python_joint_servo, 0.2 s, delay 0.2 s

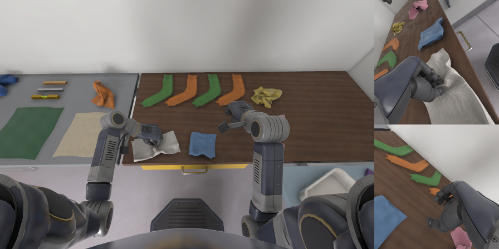R joints -4 2 3 126 4 -80 -4, 448 -172 962, 20 3 -98, 97 10 20, 40, tips 15 19 125, 21 74 125, 4 74 125, -13 75 122, -28 77 109. L joints 51 15 -51 91 48 -91 -75, 410 146 815, 1 0 -100, -19 98 0, 0, tips 15 -34 125, 22 -51 126, 4 -48 126, -13 -47 121, -28 -49 110. Torso joints 623. Base. Head 0 57. Camera 102 0 1470, 54 0 -84, 0 -100 0
right.servo_j([-0.072, 0.042, 0.044, 2.193, 0.062, -1.388, -0.062])
right.gripper.move(0.040)
right.move_thumb(0.015, 0.019, 0.125)
right.move_index(0.021, 0.074, 0.125)
right.move_middle(0.004, 0.074, 0.125)
right.move_ring(-0.013, 0.075, 0.122)
right.move_little(-0.028, 0.077, 0.109)
left.servo_j([0.898, 0.262, -0.897, 1.588, 0.839, -1.583, -1.303])
left.gripper.move(0.000)
left.move_thumb(0.015, -0.034, 0.125)
left.move_index(0.022, -0.051, 0.126)
left.move_middle(0.004, -0.048, 0.126)
left.move_ring(-0.013, -0.047, 0.121)
left.move_little(-0.028, -0.049, 0.110)
torso.move(0.623)
base.move(0.000, 0.000, 0.000)
head.move(-0.001, 1.001)

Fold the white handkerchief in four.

right.servo_j([-0.072, 0.044, 0.044, 2.191, 0.061, -1.389, -0.062])
right.gripper.move(0.041)
right.move_thumb(0.015, 0.019, 0.124)
right.move_middle(0.004, 0.074, 0.126)
right.move_little(-0.028, 0.076, 0.109)
left.servo_j([0.898, 0.261, -0.897, 1.578, 0.836, -1.577, -1.310])
left.move_thumb(0.021, -0.077, 0.103)
left.move_index(0.018, -0.029, 0.114)
left.move_middle(0.005, -0.038, 0.119)
left.move_ring(-0.013, -0.048, 0.121)
